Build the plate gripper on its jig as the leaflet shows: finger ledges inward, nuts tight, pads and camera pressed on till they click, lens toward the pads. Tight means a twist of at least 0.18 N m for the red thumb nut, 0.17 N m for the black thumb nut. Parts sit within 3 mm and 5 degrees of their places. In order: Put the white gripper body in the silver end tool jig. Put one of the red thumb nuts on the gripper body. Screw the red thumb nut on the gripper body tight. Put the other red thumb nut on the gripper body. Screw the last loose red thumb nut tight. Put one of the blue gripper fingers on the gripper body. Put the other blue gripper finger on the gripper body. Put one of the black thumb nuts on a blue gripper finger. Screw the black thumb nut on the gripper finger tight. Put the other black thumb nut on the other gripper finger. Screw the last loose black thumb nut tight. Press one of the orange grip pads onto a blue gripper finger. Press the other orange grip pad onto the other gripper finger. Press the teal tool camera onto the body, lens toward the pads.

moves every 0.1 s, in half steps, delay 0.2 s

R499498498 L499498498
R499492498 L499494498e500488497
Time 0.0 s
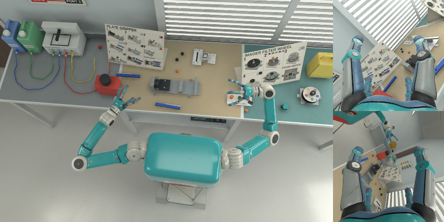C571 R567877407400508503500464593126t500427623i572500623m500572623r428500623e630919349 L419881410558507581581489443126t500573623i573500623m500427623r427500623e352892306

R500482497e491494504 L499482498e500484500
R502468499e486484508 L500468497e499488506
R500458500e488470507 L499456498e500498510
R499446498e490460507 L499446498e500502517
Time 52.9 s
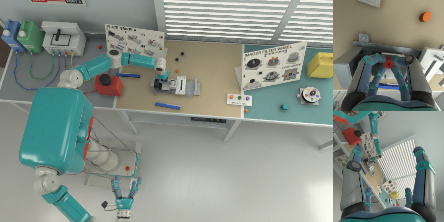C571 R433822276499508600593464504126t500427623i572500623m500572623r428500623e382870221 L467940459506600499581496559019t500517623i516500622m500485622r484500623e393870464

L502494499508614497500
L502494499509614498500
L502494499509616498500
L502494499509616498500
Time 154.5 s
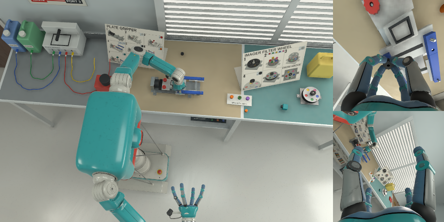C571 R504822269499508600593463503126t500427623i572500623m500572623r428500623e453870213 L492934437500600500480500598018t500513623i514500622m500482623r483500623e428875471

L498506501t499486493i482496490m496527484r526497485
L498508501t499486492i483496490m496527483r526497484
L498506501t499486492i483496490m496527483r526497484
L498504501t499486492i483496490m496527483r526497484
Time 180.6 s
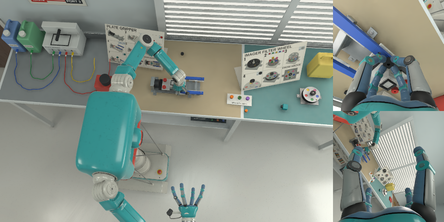C571 R504822269499508600593463503126t500427623i572500623m500572623r428500623e453870213 L492937436500600499480499402017t500516623i515500623m500485623r484500622e442850477

Lm501523486
Lm501523486
Lm501523486
Lt500487493i481500490m501518490r517500491
Lt500496498i493500497m500506497r506500497
Lt500501500i501500500m500499500r499500500
Lt500502500i502500500m500498500r498500500
Lt500503500i503500500m500497500r498500500
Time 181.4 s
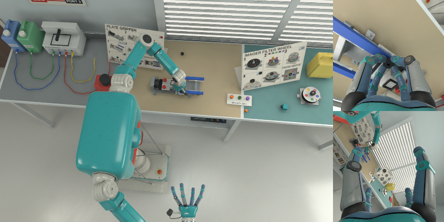C571 R504822269499508600593463503126t500427623i572500623m500572623r428500623e453870213 L492937436500600499477499403019t500517623i516500623m500484623r483500623e442850477

L497498500t500504500i504500500m500497500r497500500
Lt500504500i505500500m500496500r496500500
hold
hold
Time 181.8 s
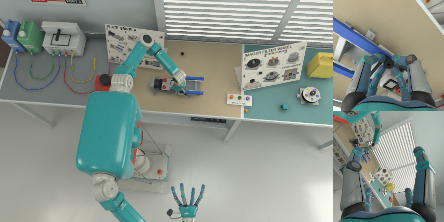C571 R504822269499508600593464503126t500427623i572500623m500572623r428500623e453870213 L492937436500600499477499403027t500520623i519500623m500480623r480500623e442850477

hold
Lm500499500
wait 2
L500496500
L500492500
L502476499
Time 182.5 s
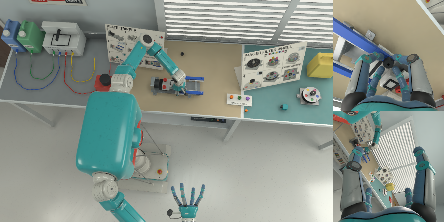C571 R504822269499508600593463503126t500427623i572500623m500572623r428500623e453870213 L492937436499600499477499403032t500522623i522500623m500477623r477500623e442850477

L507462500500496497500
L531458504499476486500
L555458513497456472500
L572464526488438461500
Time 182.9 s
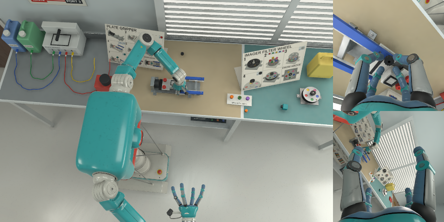C571 R504822269499508600593463503126t500427623i572500623m500572623r428500623e453870213 L494931436501600500480500402032t500522623i522500623m500477623r477500623e442847478

L582468536482428456500
L584468542474424452500
L584466542467424450500
L579462545460424450500
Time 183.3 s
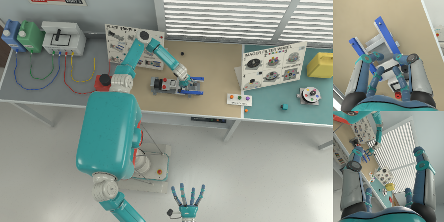C571 R504822269499508600593463503126t500427623i572500623m500572623r428500623e453870213 L511924442531595498527490404032t500522623i523500623m500477623r477500623e438845480

L572460546455430451500
L564458545452438453500
L553458540451448459500
L541462534456460465500
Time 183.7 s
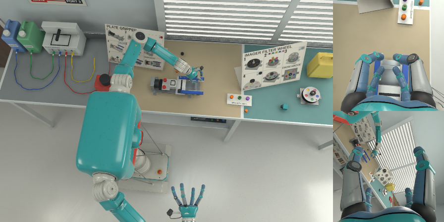C571 R504822269499508600593464503126t500427623i572500623m500572623r428500623e453870213 L529916452564577498560448439032t500522623i523500623m500477623r477500623e431853480

L530468527463470471500
L515480516480482483500
L505492506494494495500
hold
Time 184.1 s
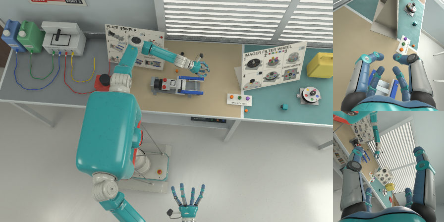C571 R504822269499508600593464503126t500427623i572500623m500572623r428500623e453870213 L538908459581559498557421476032t500522623i523500623m500477623r477500623e426862477

hold
B501500500
L497498500 B509500500
B524500500
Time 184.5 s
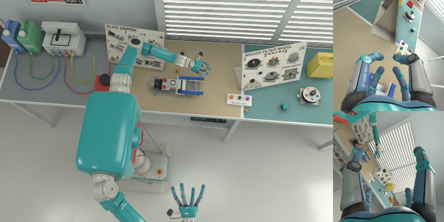C571 R504822269499508600593463503126t500427623i572500623m500572623r428500623e453870213 L539908459581558498556420477032t500522623i523500623m500477623r477500623e427863477

B538500500
B546500500
B549500501
B545500501
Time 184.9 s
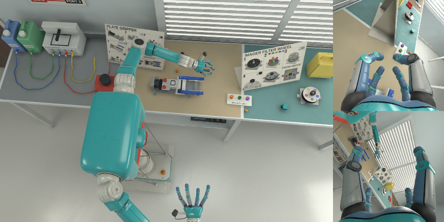C571 R516822268500508600593463503126t500427623i572500623m500572623r428500623e467870212 L550908458581558498556420477032t500522623i523500623m500477623r477500623e441863476

B534500501
B519500501
hold
hold
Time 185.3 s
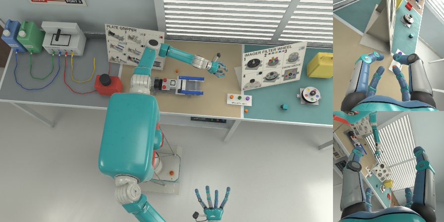C571 R534823266499508600593464504126t500427623i572500623m500572623r428500623e482870211 L568909457581558498557421477032t500522623i523500623m500477623r477500623e455863475

hold
hold
hold
hold
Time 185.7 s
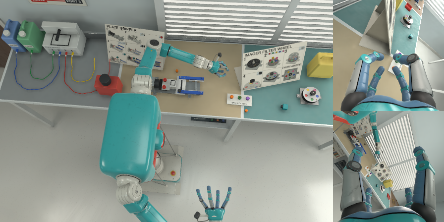C571 R533822266499508600593463503126t500427623i572500623m500572623r428500623e482870211 L568908457581558498556420477032t500522623i523500623m500477623r477500623e456863475

hold
hold
hold
L491512514486490511500t500502500i502500500m500499500r499500500
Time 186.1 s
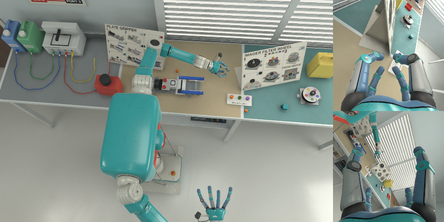C571 R533822266499508600593463504126t500427623i572500623m500572623r428500623e482870211 L567908457581558498556420477032t500522623i523500623m500477623r477500623e456863474

L477526530471476522500t500503500i503500500m500497500r497500500
L465536544462466529500t500503500
L459544551457458535500
L450548560453446541500
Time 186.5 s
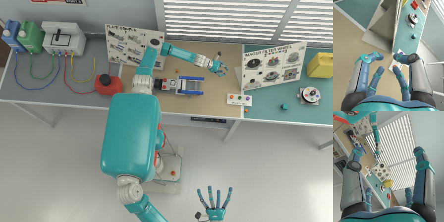C571 R533822266499508600593463504126t500427623i572500623m500572623r428500623e482870211 L564912461575566499566425495035t500525623i524500623m500476623r476500623e455860475

L441546565453436543500
L429542569454428542500
L423534571456422538500
L420528570462420533500
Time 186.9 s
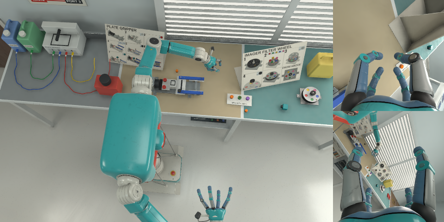C571 R533822266499508600593464503126t500427623i572500623m500572623r428500623e482870211 L552923474552585500574455549038t500526623i525500623m500474623r474500623e454859476

L417524573467416530500
L419520571472414526500
L414518572475410526500
L414516572478408524500
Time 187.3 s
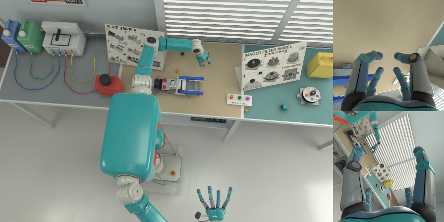C571 R533822266499508600593464504126t500427623i572500623m500572623r428500623e482870211 L534930490530595500535489593038t500526623i525500623m500474623r474500623e449858477

L414514572484408522500
L416514568488412521500
L421514565490416520500
L432514556494426515500
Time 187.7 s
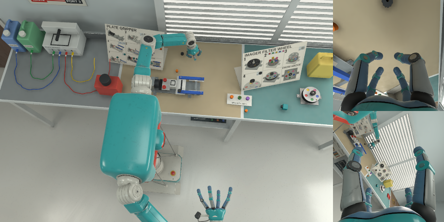C571 R533822266499508600593463504126t500427623i572500623m500572623r428500623e482870211 L515934505513599500468504595038t500526623i525500623m500474623r474500623e446856478

L444514545497438512500
L458514534500454510500
L474512522500470507500
L486506511500484503500
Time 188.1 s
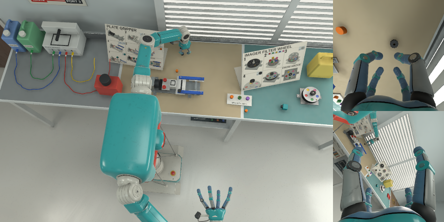C571 R533822266499508600593463504126t500427623i572500623m500572623r428500623e482870211 L501937516502600500425502566038t500526623i525500623m500474623r474500623e445857477

hold
hold
L500498500
hold
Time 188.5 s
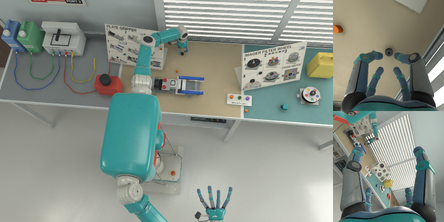C571 R533822266499508600593463504126t500427623i572500623m500572623r428500623e482870211 L498939518500600500418500558038t500526623i525500623m500474623r474500623e446857477

hold
hold
L498512501
L498526501
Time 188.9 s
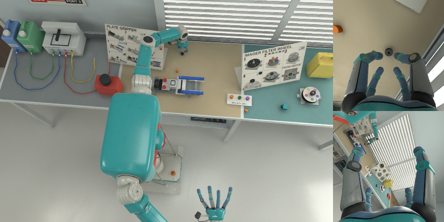C571 R533822266499508600593463504126t500427623i572500623m500572623r428500623e482870211 L498939519500600500418500558038t500526623i525500623m500474623r474500623e446857477

L498536501
L498538501501500502500
L500536500
L500530500
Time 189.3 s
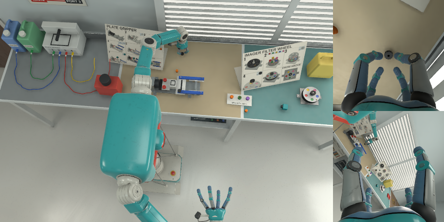C571 R533822266499508600593463504126t500427623i572500623m500572623r428500623e482870211 L498945519500600500419500558038t500526623i525500623m500474623r474500623e449862475

L499524498
L498516501
L498508501
hold
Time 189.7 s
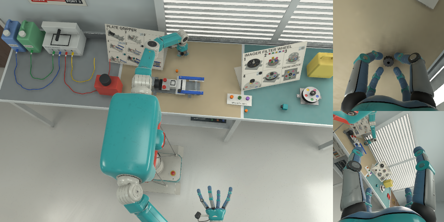C571 R533822266499508600593463504126t500427623i572500623m500572623r428500623e482870211 L498952519499600500419499558038t500526623i525500623m500474623r474500623e452866473

hold
hold
hold
L500496500t500495500i494500500m500505500r505500500
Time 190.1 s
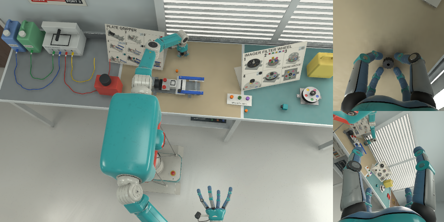C571 R533822266499508600593463504126t500427623i572500623m500572623r428500623e482870211 L498953519499600500419499558038t500526623i525500623m500474623r474500623e452866473

L500494500
Lt500495500i494500500m500505500r505500500
Lt500495500i494500500m500505500r505500500
Lt500495500i494500500m500505500r505500500
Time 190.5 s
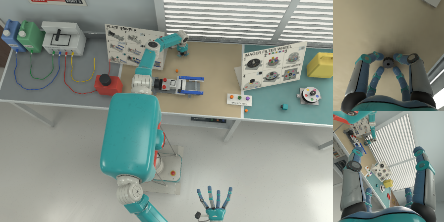C571 R533822266499508600593463504126t500427623i572500623m500572623r428500623e482870211 L498952519499600500419499558030t500522623i521500624m500478623r478500623e452866473

Lt500495500i494500500m500505500r505500500
Lt500495500i493500499m500506500r506500500
Lt500497499i494500497m500505498r505500498
Lt500491495i485500492m500514493r514500493
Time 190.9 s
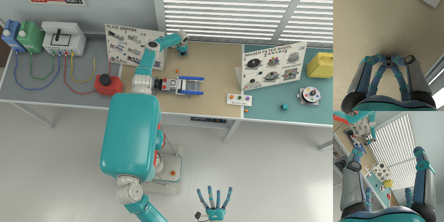C571 R533822266499508600593463504126t500427623i572500623m500572623r428500623e482870211 L498952519499600500419499558021t500517624i516500624m500482624r482500624e452866473

Lt500485491i477500485m500522486r522500486
Lt500483490i475500484m500524485r525500485
Lt500484491
Lm500523486r523500486
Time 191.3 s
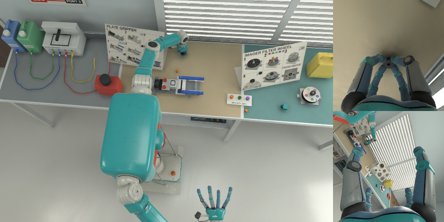C571 R533822266499508600593463504126t500427623i572500623m500572623r428500623e482870211 L498952519499600500419499558017t500515623i515500623m500484623r484500623e452866473

hold
hold
L499482498
L499464496502500499500
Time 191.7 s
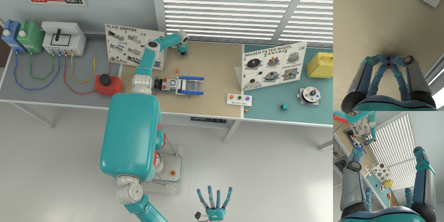C571 R533822266499508600593463504126t500427623i572500623m500572623r428500623e482870211 L498952519499600500419499558017t500515623i514500623m500484623r484500623e452866473

L503452480507502492500
L509450463515504486500
L517462442524506482500e430454513
L525476424529506476500e439468506
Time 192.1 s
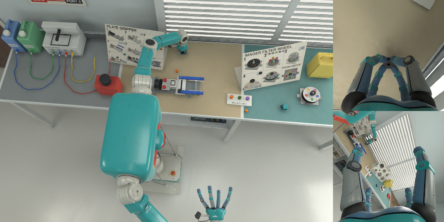C571 R533822266499508600593464504126t500427623i572500623m500572623r428500623e482870211 L499945516503600504419500559017t500515623i514500623m500484623r484500623e442858477

L529484406528506474500e450482500
L525484391525506476500e456512491
L508478388512502489500e454542479
L488470394496496501500e460544477
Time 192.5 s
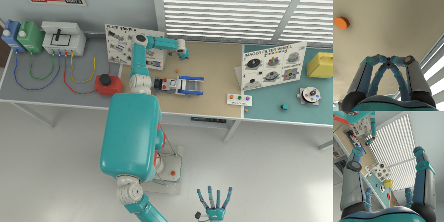C571 R533822266499508600593463504126t500427623i572500623m500572623r428500623e482870211 L505940499520595524422500563017t500515623i514500623m500484623r484500623e431854477

L472468406482492513500e480516490
L461466412471492522500e494490502
L462470426471492524500e503482508
L467476440474492522500
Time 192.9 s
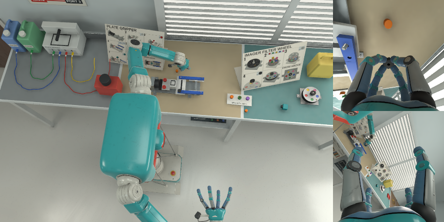C571 R533822266499508600593463504126t500427623i572500623m500572623r428500623e482870211 L502934476516597519420501560017t500515623i514500623m500484623r484500623e425858474

L477492457480494517500
L484506469484496512500
L492508483490498507500
hold
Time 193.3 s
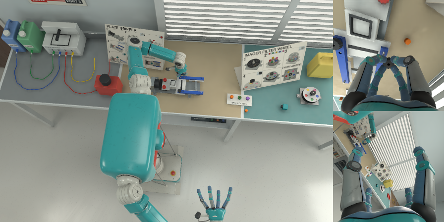C571 R533822266499508600593463504126t500427623i572500623m500572623r428500623e482870211 L495931464501600503417499556017t500515623i514500623m500484623r484500623e426858475

hold
hold
hold
hold
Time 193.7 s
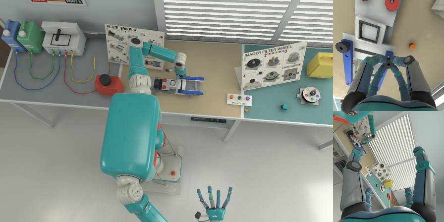C571 R533822266499508600593463504126t500427623i572500623m500572623r428500623e482870211 L495932463499600500417499555017t500515623i514500623m500484623r484500623e427858475

L498502501
L497504500
L499504498
L500504500
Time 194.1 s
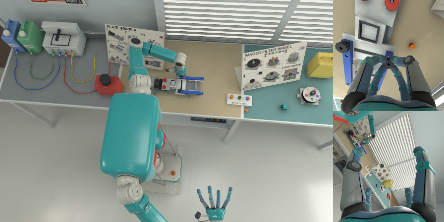C571 R533822266499508600593463504126t500427623i572500623m500572623r428500623e482870211 L495932463499600500417499555017t500515623i514500623m500484623r484500623e427859475

hold
L498502501
L497504500
L499504498
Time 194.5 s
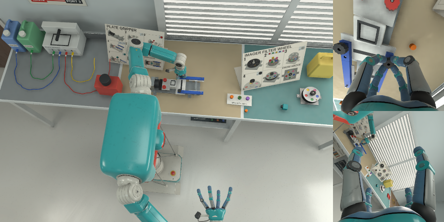C571 R533822266499508600593463504126t500427623i572500623m500572623r428500623e482870211 L495933463499600500417499555017t500515623i514500623m500484623r484500623e427859475

L500504500
L500506500
L500506500
L498504501i477501485
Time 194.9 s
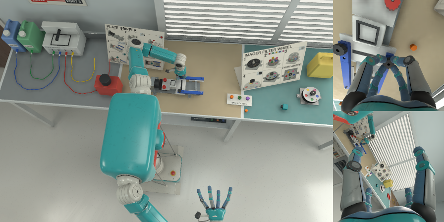C571 R533822266499508600593463504126t500427623i572500623m500572623r428500623e482870211 L495935463499600500417499555017t500515623i514500623m500484623r484500623e427860474

hold
hold
hold
L498500501500530500500
